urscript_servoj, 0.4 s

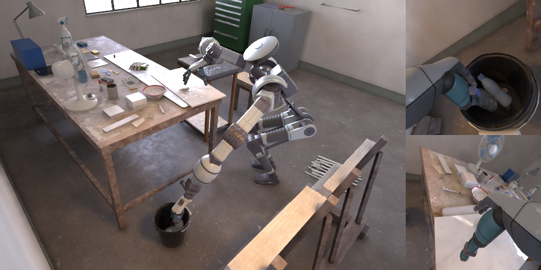R joints 149 19 -73 117 -106 107 -88, 653 114 917, 0 0 -100, 100 0 0, 119, tips 21 -14 152, 30 130 154, 6 130 155. L joints -52 120 32 74 34 -30 129, 710 723 240, 0 -1 -100, -58 -81 0, 22, tips 21 -36 153, 30 -79 155, 5 -78 154. Torso joints 110. Camera 555 1843 1731, 2 -81 -59, -100 -4 4
servoj([2.6054, 0.3278, -1.2700, 2.0342, -1.8521, 1.8757, -1.5374]) # right
rq_move(0) # right
set_thumb([0.021, -0.014, 0.152]) # right
set_index([0.030, 0.130, 0.154]) # right
set_middle([0.006, 0.130, 0.155]) # right
servoj([-0.9017, 2.0999, 0.5539, 1.2864, 0.5863, -0.5251, 2.2509]) # left
rq_move(207) # left
set_thumb([0.021, -0.036, 0.153]) # left
set_index([0.030, -0.079, 0.155]) # left
set_middle([0.005, -0.078, 0.154]) # left
set_torso([0.110])

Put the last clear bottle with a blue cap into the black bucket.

servoj([2.6051, 0.3280, -1.2698, 2.0337, -1.8512, 1.8758, -1.5378]) # right
servoj([-1.0361, 2.1611, 0.6079, 1.1766, 0.5406, -0.4861, 2.3364]) # left
rq_move(239) # left
set_thumb([0.022, -0.047, 0.150]) # left
set_index([0.030, -0.071, 0.153]) # left
set_middle([0.006, -0.074, 0.153]) # left
